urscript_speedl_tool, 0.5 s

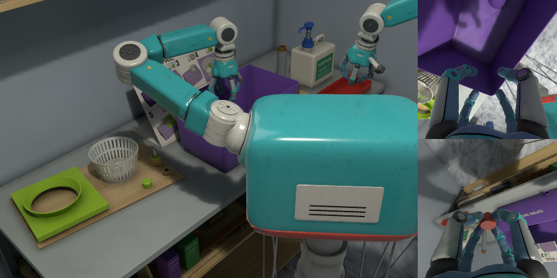R 408 652 1278, -9 96 27, -89 -20 41, 21, tips 0 -18 123, 18 0 123, 0 17 123, -16 0 122. L 17 699 1297, 0 100 1, 89 -1 46, 50, tips 0 32 123, 32 0 123, 0 -32 123, -31 0 123. Base. Camera 961, -3 55 83, 100 5 0

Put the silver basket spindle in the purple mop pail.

speedl(in_tool([0.001, 0.000, 0.000, 0.00, 0.00, 0.00]), a=5) # right
rq_move(242) # right
set_thumb([0.000, 0.001, -0.002]) # right
set_index([-0.002, 0.000, -0.004]) # right
set_middle([0.000, -0.002, -0.002]) # right
set_ring([0.002, 0.000, -0.002]) # right
speedl(in_tool([0.086, -0.205, 0.040, 0.00, 0.00, -0.43]), a=5) # left
rq_move(153) # left
set_thumb([0.000, 0.000, 0.000]) # left
set_index([0.000, 0.000, 0.000]) # left
set_middle([0.000, 0.000, 0.000]) # left
set_ring([0.000, 0.000, 0.000]) # left
set_base([0.000, 0.000, 0.000])
